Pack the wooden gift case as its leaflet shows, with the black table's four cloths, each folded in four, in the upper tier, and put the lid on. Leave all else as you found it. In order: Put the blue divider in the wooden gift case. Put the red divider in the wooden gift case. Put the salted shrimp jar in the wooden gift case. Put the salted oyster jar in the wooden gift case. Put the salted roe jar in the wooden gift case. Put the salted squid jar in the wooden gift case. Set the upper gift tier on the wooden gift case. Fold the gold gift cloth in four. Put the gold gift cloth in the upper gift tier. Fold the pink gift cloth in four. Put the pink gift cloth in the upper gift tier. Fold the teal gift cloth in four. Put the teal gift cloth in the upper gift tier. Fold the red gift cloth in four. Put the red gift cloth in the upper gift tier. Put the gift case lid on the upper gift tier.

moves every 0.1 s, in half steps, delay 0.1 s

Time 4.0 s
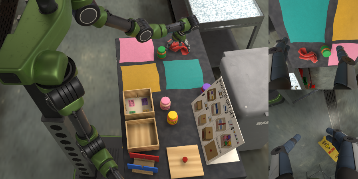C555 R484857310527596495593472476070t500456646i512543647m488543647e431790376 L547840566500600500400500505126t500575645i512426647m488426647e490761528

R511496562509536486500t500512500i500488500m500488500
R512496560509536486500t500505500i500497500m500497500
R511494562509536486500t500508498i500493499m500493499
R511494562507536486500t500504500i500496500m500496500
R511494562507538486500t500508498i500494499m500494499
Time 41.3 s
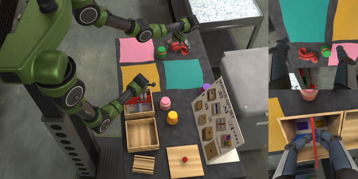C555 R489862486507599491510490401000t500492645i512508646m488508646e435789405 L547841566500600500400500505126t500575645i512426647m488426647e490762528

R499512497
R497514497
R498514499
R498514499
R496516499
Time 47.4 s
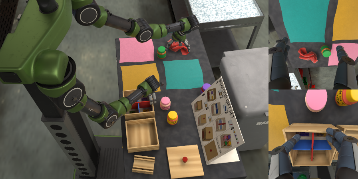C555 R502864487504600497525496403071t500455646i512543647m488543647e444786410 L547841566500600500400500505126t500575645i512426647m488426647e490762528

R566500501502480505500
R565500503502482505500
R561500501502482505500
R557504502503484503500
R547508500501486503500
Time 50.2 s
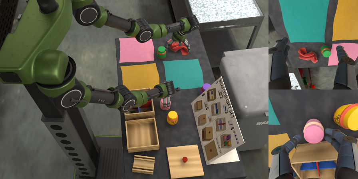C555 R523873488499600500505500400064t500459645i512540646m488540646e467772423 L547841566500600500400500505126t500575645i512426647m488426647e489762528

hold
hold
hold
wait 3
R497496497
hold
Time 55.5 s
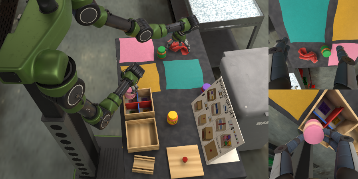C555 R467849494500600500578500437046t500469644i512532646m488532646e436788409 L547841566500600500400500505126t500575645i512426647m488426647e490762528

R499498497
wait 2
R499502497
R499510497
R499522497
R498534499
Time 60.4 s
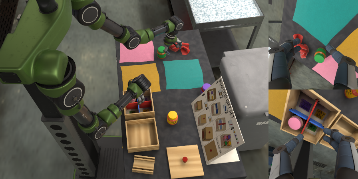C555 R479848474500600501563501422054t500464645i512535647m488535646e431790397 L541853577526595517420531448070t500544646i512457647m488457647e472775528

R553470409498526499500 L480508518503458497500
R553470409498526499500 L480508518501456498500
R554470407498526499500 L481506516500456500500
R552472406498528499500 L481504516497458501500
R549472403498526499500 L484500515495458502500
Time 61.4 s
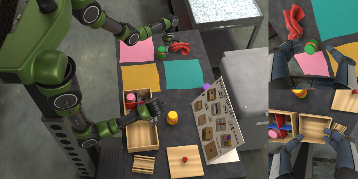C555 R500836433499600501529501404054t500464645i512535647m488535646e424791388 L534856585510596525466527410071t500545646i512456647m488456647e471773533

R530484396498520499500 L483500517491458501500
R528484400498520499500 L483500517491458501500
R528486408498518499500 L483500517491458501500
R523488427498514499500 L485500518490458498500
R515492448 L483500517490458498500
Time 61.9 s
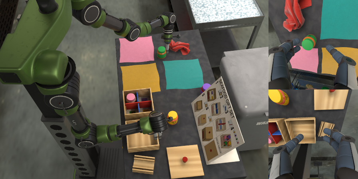C555 R506833411500600501514501401054t500464645i512535647m488535646e424791387 L531857589501598520495520402071t500545646i512456647m488456647e472769539

R507494470498504499500 L483500517490458498500
L483500517492458499500
R500498496 L482500515491458497500
L482502515491458495500
L484502513493458495500
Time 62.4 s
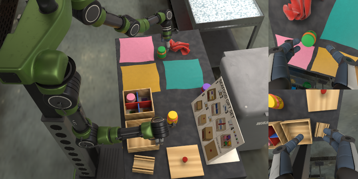C555 R508832405500600500511500401054t500464645i512535647m488535646e425791387 L528857593496599512526513404071t500545646i512456647m488456647e471767544

L487504512495458496500
L488506510494458498500
L488508508495458496500
L491508507495456496500
L490510505497456497500
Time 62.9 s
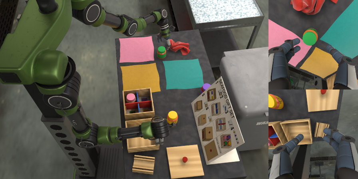C555 R508832405500600500511500401054t500464645i512535647m488535646e425791387 L526859596496600507552508415071t500545646i512456647m488456647e468767546

L492508505497456497500
L492508505498458495500
L490508505498458495500
L491508507500458496500
L490510505500456496500
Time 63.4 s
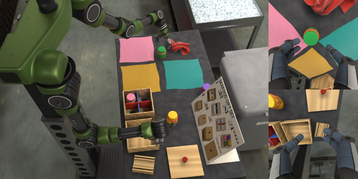C555 R508832405500600500511500401054t500464645i512535647m488535646e425791387 L524861598497600502579504438071t500545646i512456647m488456647e463771544

L492510505500456496500
L492512504500458496500
L492514504500460496500
L493518502499462497500
L496522500501466498500
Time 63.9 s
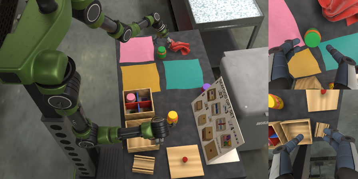C555 R508832405500600500511500401054t500464645i512535647m488535646e425791387 L523864599499600500594501466071t500545646i512456647m488456647e459775540

L497518501501474498500
L498514499503482499500
hold
L497502497500496500500
hold
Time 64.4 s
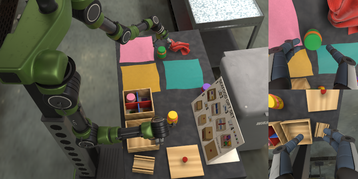C555 R508832405500600500511500401054t500464645i512535647m488535646e425791387 L522868600500600500599500484071t500545646i512456647m488456647e458776539

hold
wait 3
R498502499 L497496497
hold
L495496496
L496496499
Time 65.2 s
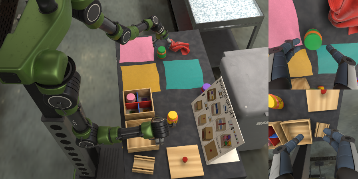C555 R508832405500600500511500401054t500464645i512535647m488535646e425791387 L522868599500600500599500485071t500545646i512456647m488456647e458776538

R499498497
hold
Lt500496500i500504500m500504500
L499500497t500493500i500505500m500505500
L499502497t500497500i500503500m500503500
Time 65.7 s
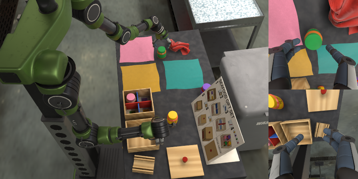C555 R509832405500600500511500401054t500464645i512535647m488535646e425791387 L522868599500600500599500485070t500544646i512457647m488457647e458776538

L499506497t500492499i500507499m500507499
L499512497t500501500i500500499m500500499
L499516497i500499500m500499500
L499518497502500501500
L499518497
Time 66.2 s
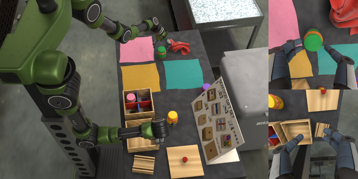C555 R509832405500600500511500401054t500464645i512535647m488535646e425791387 L522870599500600500599500484062t500540646i512461646m488461646e459775540

L500518496
L500512496
L499508497
hold
hold
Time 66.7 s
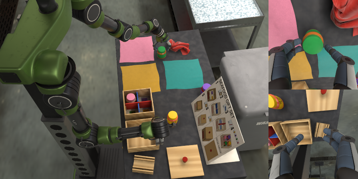C555 R509832405500600500511500401054t500464645i512535647m488535646e425791387 L522874599500600500599500485063t500541646i512460647m488460647e461774542

L499498497
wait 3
Lt500496500i500504500m500504500
Lt500495500i500505500m500505500
Lt500495500i500505500m500505500
Lt500495500i500505500m500505500
Lt500495500i500505500m500505500
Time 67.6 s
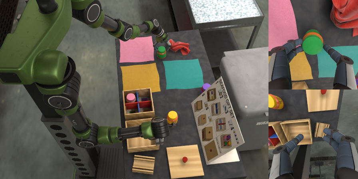C555 R509832405500600500511500401054t500464645i512535647m488535646e425791387 L523874599500600500599500485056t500537646i512464647m488464647e461773542

Lt500495500i500505500m500505500
Lt500499500i500501500m500501500
Lt500489497i500508498m500508498
Lt500478493i500517496m500517496
Lt500470489i500524494m500523494
Lt500472490
Lt500472490i500525494m500524494
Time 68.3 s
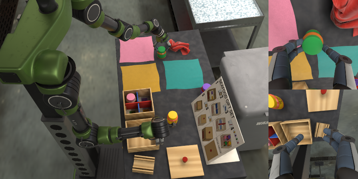C555 R509832405500600500511500401054t500464645i512535647m488535646e425791387 L523874599500600500599500485046t500530645i512467646m488468646e461773542

Li500525493
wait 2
L499490497
L497482497
L497470497500502500500
L494456493500504500500
L490436481500510500500
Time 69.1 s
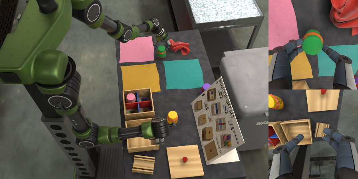C555 R509832405500600500511500401054t500464645i512535647m488535646e425791387 L523871599500600500599500484046t500530645i512467646m488468646e460775540

L484422468500516500500
L478412456500522500500
L473410445500528500500
L472420436500532500500
L471438428500536500500
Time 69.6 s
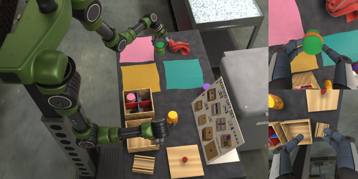C555 R509832405500600500511500401054t500464645i512535647m488535646e425791387 L519855591500600501595500470045t500530645i512467646m488468646e452783529

L473460422500538500500
L474478416497540501500
L473490411497542501500
L472496409497542501500
L472496409498542499500
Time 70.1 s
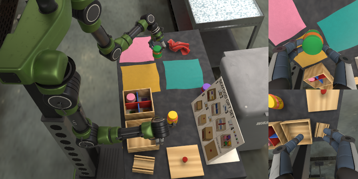C555 R509832405500600500511500401054t500464645i512535647m488535646e425791387 L513849575500600501583501444045t500530645i512467646m488468646e444788518

L472496409500540500500
L472494409500540500500
L472496409500540500500
L474496409498540499500
L474496409497540501500
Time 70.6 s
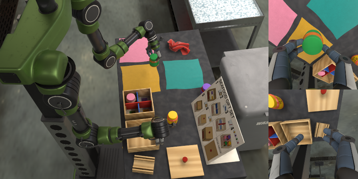C555 R509832405500600500511500401054t500464645i512535647m488535646e425791387 L507848555500600501563501422045t500530645i512467646m488468646e437790507

L473496411497540501500
L471496411500542500500
L471496411500542500500
L472494409500542500500
L471494411497540501500
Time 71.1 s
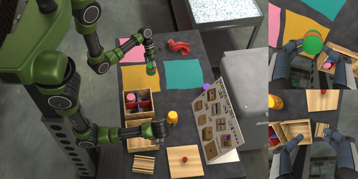C555 R509832405500600500511500401054t500464645i512535647m488535646e425791387 L501848538500600501539501408045t500530645i512467646m488468646e429791498

L471496411497540501500
L471496411498540499500
L471496411498540499500
L471496411498540499500
L469496412500540500500
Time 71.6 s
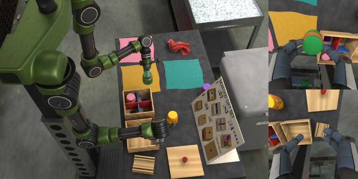C555 R509832405500600500511500401054t500464645i512535647m488535646e425791387 L495847519500600501510500400045t500530645i512467646m488468646e419791492

L462498411500542500500
L457498414500542500500
L455498415497542501500
L452498416497540501500
L450498416497540501500
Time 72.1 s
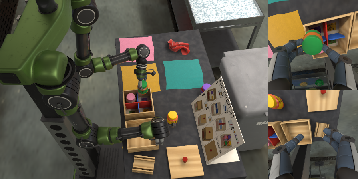C555 R509832405500600500511500401054t500464645i512535647m488535646e425791387 L486847499500600501476501403045t500530645i512467646m488468646e409789491

L450498416498540499500
L450498416498540499500
L451500418498538499500
L457502427500534500500
L459506438500528500500
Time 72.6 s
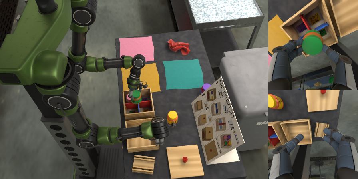C555 R509832405500600500511500401054t500464645i512535647m488535646e425791387 L476847481500600501449501414045t500530645i512467646m488468646e399787497

L467508452498522499500
L473510462497516501500
L479508475497510501500t500473491m500524493
L487506483
L491502490500502500500
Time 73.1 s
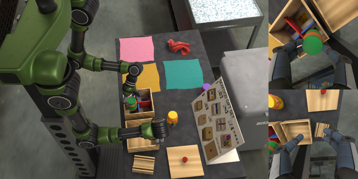C555 R509832405500600500511500401054t500464645i512535647m488535646e425791387 L470849472500600500438500422046t500530645i512467646m488468646e397786504

L495500496500502500500
hold
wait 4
L499500502
hold
hold
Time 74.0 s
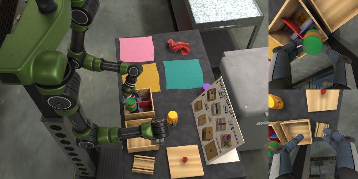C555 R509832405500600500511500401054t500464645i512535647m488535646e425791387 L469850472500600500437500423046t500530645i512467646m488468646e397786505

hold
L498504499
L498512499
L498528499
L498542499
L498554499
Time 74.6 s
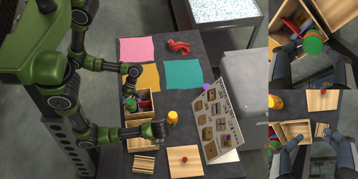C555 R509832405500600500511500401054t500464645i512535647m488535646e425791387 L469852472500600500437500423046t500530645i512467646m488468646e397786505

L498558499
L498558499
L498556499499498497500
L498548499
L498538499
